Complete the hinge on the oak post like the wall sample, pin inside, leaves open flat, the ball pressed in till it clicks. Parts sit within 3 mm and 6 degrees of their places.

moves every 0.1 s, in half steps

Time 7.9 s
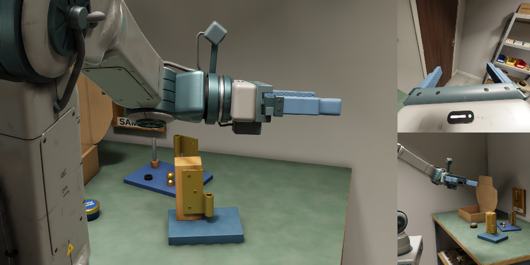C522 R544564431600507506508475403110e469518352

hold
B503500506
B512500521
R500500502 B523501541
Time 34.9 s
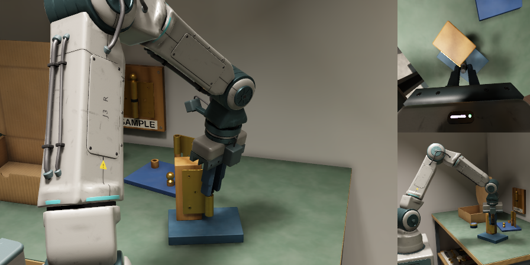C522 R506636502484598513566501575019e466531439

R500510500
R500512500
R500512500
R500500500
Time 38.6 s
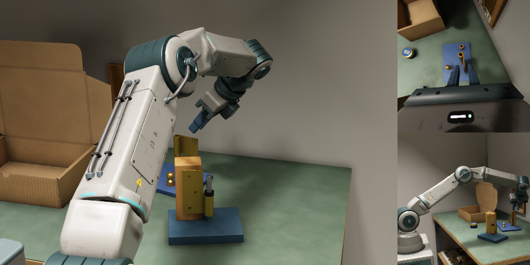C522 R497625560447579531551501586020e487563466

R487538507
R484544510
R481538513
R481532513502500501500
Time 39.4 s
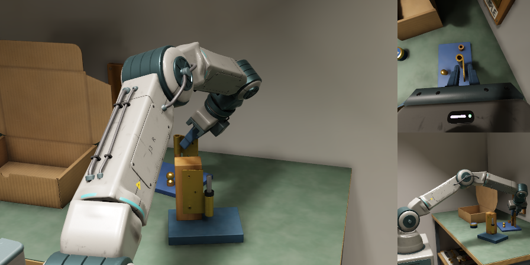C522 R492637564446578532550500586020e485567469

R500500500
R502500500500500500497
hold
R500500500500500500483
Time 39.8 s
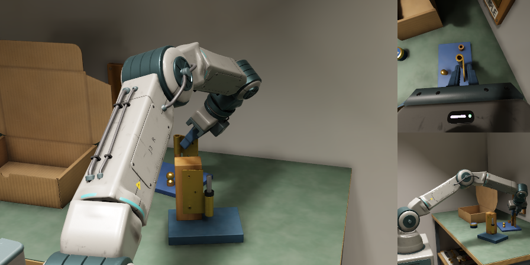C522 R492637564446578531550500586017e485567469

hold
hold
hold
R500488500
R500474500
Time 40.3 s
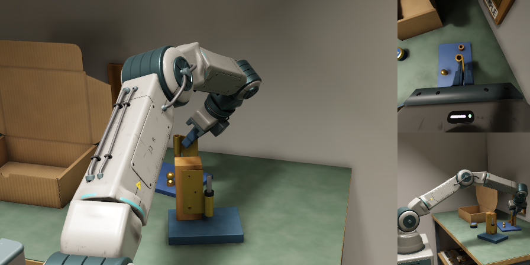C522 R492636564446578531550500586003e485567469

R500464500
R500462498
R501458498
R503450495
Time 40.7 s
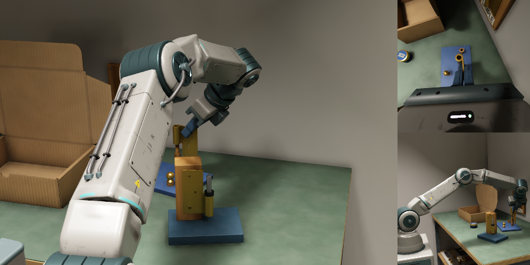C522 R492629564446578531550500586003e484565468

R514450480500494500500
R525458461500488500500
R542470434500482502500
R551476413500478502500
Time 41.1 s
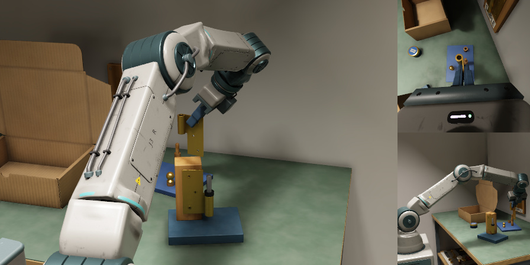C522 R496621557444578528544500590003e487559464

R556482402500474500500
R553484398500472500500
R549486396500472500500
R546488392500470500500
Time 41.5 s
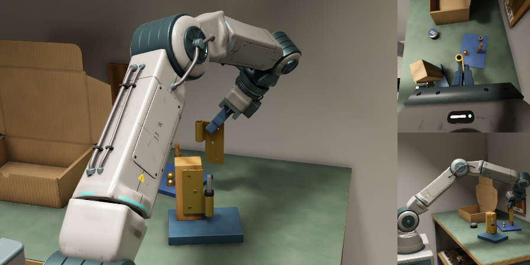C522 R507617537440578518527499596003e491551457

R539490390498470500500
R532494387498470500500e503468468
R520500386498470500500
R506504389500470500500
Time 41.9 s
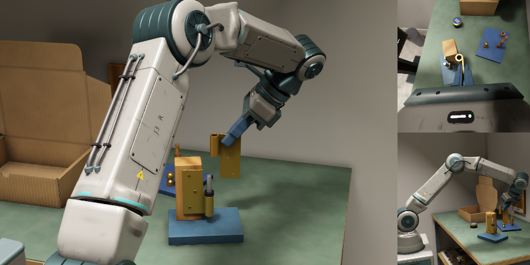C522 R514616514438578505507499600003e493544450

R495508411500476498500
R489508437500482498500
R490506467498490500500
hold
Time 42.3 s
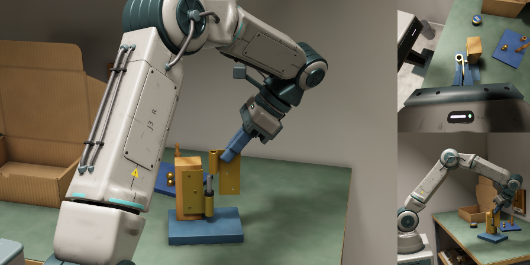C522 R512618500438578497494499600003e491539445

hold
hold
hold
R500500502
R497502505
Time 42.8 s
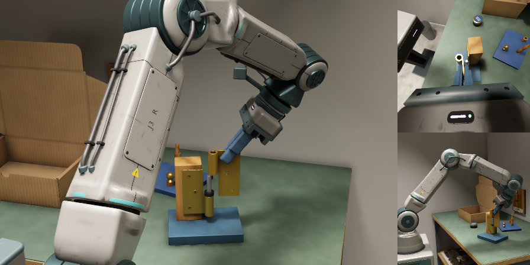C522 R512618500438578496494500600003e491539445

R496504509
R494504510
R496502509
R496502509
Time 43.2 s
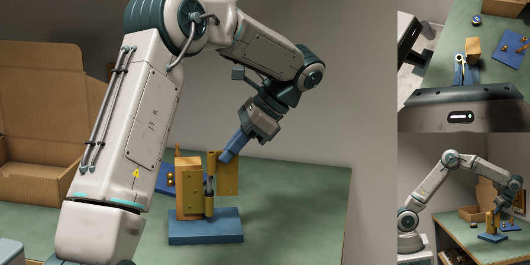C522 R511619502438578496494500600003e491540446

R496504509500500498500
R494504510
R496504507
R497506505
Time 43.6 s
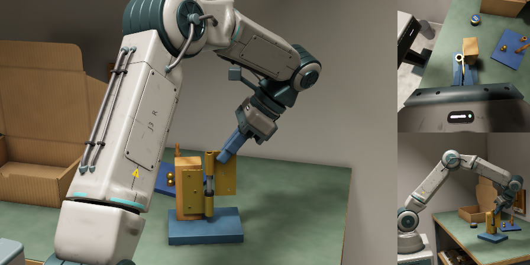C522 R510620504438579496494500600003e490541447

R499510502
R500510500
R500510500
R502510500
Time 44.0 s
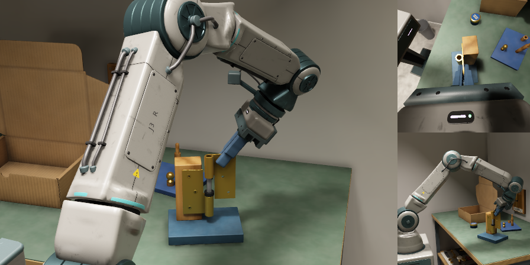C522 R510622504438579496494500600003e490542448

R500512500
R500510500
R500510500
R502510500
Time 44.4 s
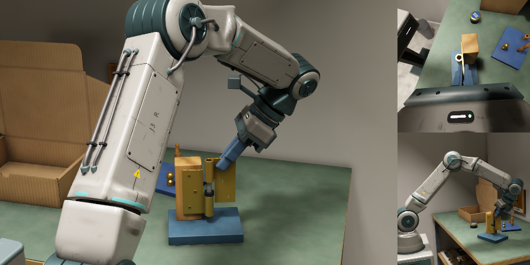C522 R510624505438579496494500600003e491542449

R501512498
R500510498
R500510500
R500510500
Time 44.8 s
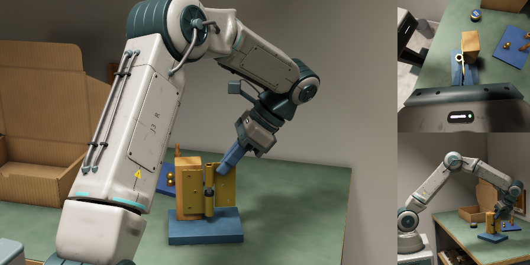C522 R510627504438579496494500600003e491543449

R500510500
R500510500
R500510500
R502510500
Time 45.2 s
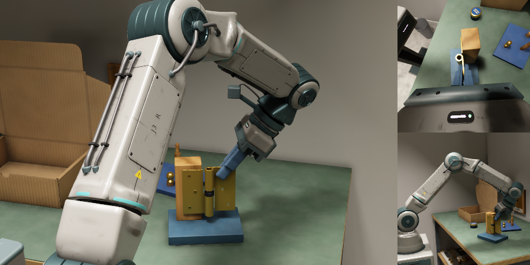C522 R510629504438579496494500600003e491544450

R500510500
R500510500
R500498500
hold
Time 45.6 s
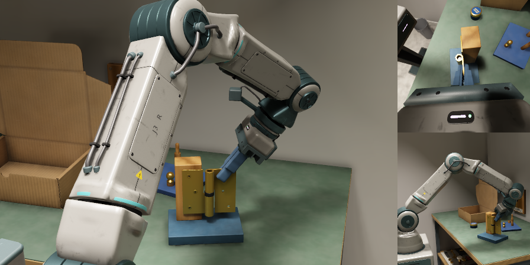C522 R510630504438578496494500600003e492545450

hold
hold
hold
hold
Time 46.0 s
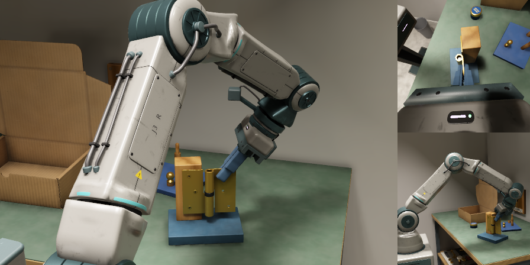C522 R510630504438579496494500600003e492544450

R500500500500500500510
hold
hold
hold
R502496500
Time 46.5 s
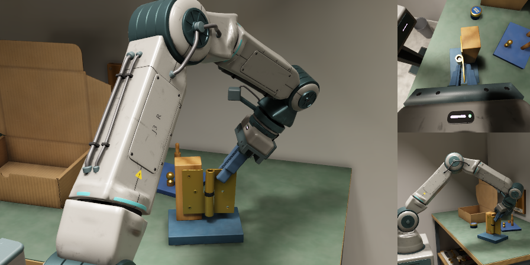C522 R510630504438579496494500600013e492544450

R516480500
R531460501
R544446504500502500500
R544446510
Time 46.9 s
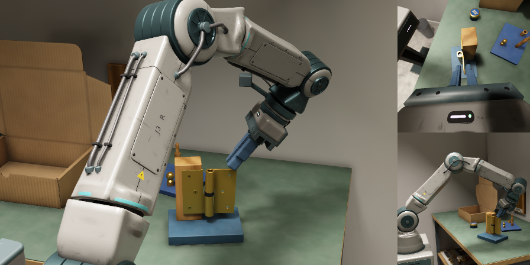C522 R517621505439579497495500600013e494544449

R529466528500506502500
R510490551500512502500
R488512579500522500500
R473526599500530500519
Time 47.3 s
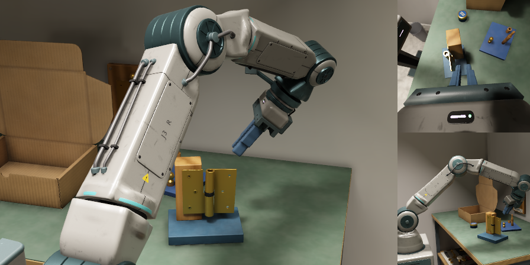C522 R518620517438579503505500600013e497548452

R453538602500534500500
R437546596500536500500
R424552584502538500500
R417554574502538500500
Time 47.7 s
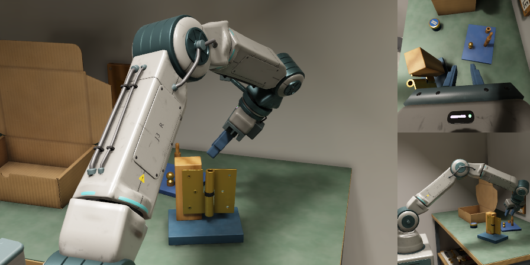C522 R507628534440579516527500596032e492553458

R412556563500536500500
R414554552500532500500
R427546538502526500500
R446534525502520500500
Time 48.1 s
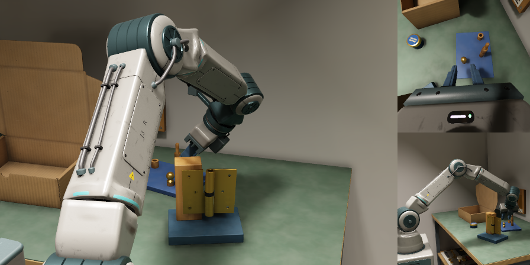C522 R489640545446578530549500587032e482553461

R470516513500512500500
hold
hold
R502500500
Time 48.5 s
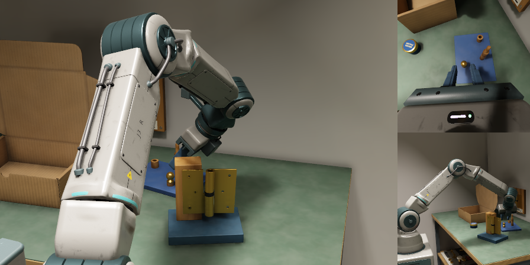C522 R487641546447579532552500586032e479552461

hold
R495512503e492508508
R484532510500498498500
R475546514
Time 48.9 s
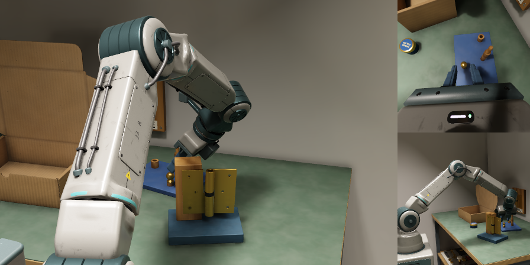C522 R485645547447579531551500586032e478554462

R475546516
R482532511
R489518507
R495506503
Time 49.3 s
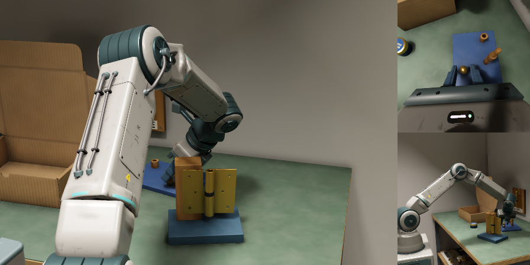C522 R482651549447579531551500586032e477558465

hold
hold
R500500500500500500496
hold
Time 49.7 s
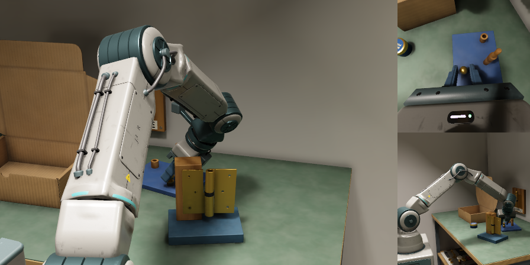C522 R481651550447579531551500586028e477558465

R500500500500500500472
hold
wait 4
R502486500
R502470500
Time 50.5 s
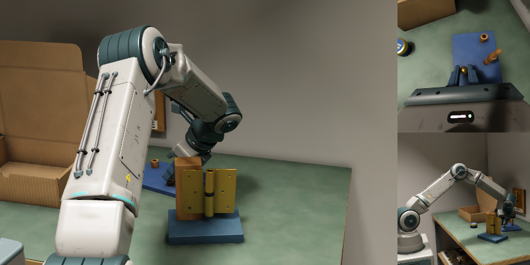C522 R481650550447579531551500586018e477558465

R501448498
R503432495502502500500
R512414489502508500500
R522404480500512500500
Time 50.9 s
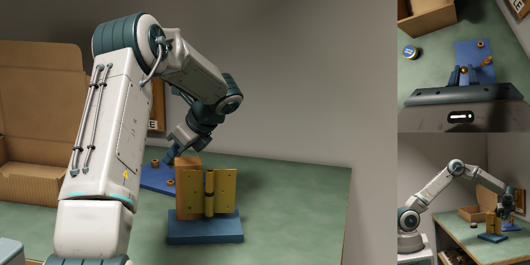C522 R482638549448579533553499585018e475551460

R530398470498514500500
R531400466500516502500
R535402458500522500500
R537410448500526500500
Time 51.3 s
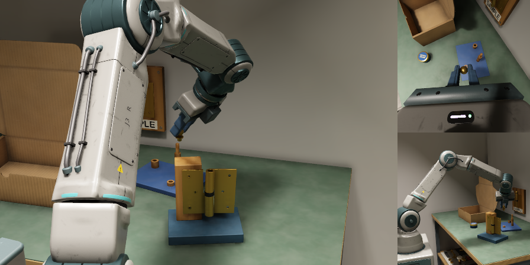C522 R489618542452579539563500578018e475539449

R540422435500530500500
R541440422500532500500
R540462412498536500500
R539486406498536500500
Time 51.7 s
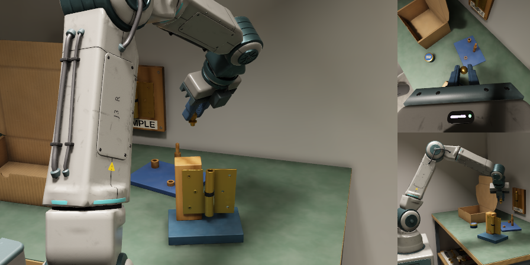C522 R496605529461579548577499564018e472527431

R536512405500538500500
R532530404500536500500
R528546405498534500500
R526552411498532500500
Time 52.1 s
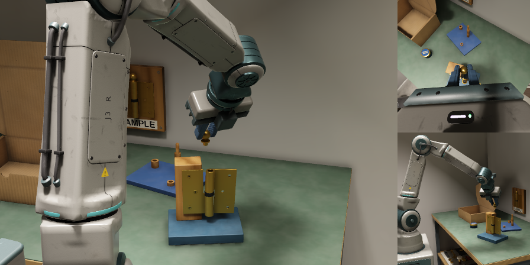C522 R503610508475579557592500540018e472519414

R520548431498524500500
R513536452500518500500
R506520476
hold
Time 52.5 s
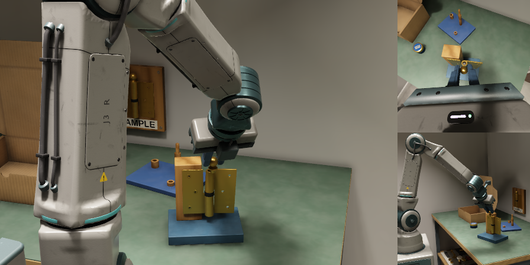C522 R506617497483579560596500527018e473518407

hold
hold
hold
hold
R499500504
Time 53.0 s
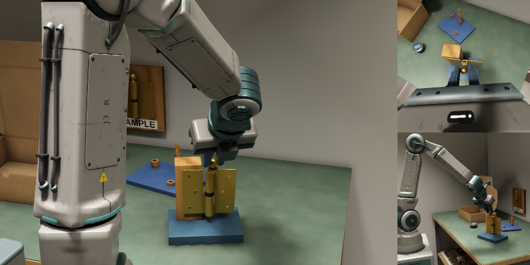C522 R506617497483579559596500527018e473518407

R498500509
R497500511
R498500511500500498500
R498500511
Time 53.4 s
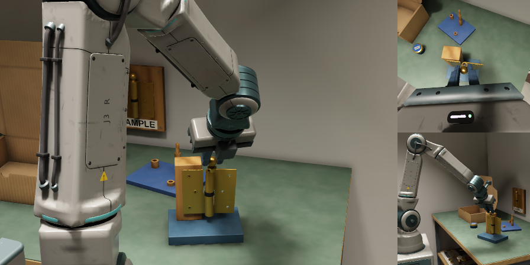C522 R506617499483579559596500527018e473518408

R498502511
R498502511
R498500511
R498500511498500500500
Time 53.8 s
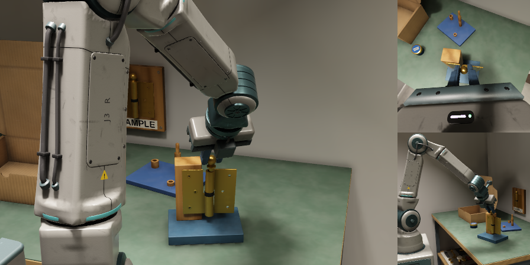C522 R506618501484579559596499527018e473519410

R498500511
R498502511
R496502509
R498504507
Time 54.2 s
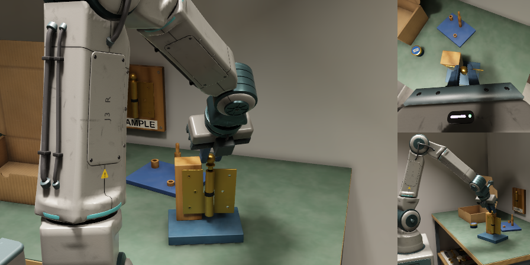C522 R505618503484580558596500527018e472519412

R499508504
R500510502
R500512500
R500512500
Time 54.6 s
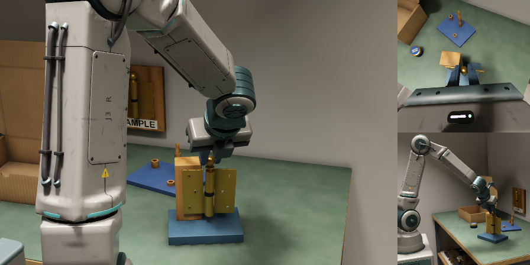C522 R505620504484579558596500527018e472520414

R500512500
R500510500
R501514498
R500500500
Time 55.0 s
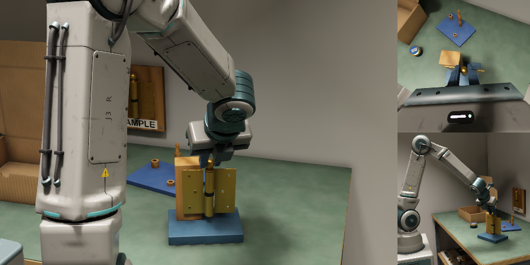C522 R505621504483579559596500527018e473520415

hold
hold
hold
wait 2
R502500500
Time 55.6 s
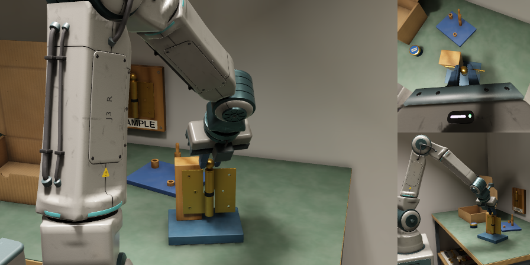C522 R505621504483580558596500527018e472520415

R502502500
R502508500
R502512500
R502516500
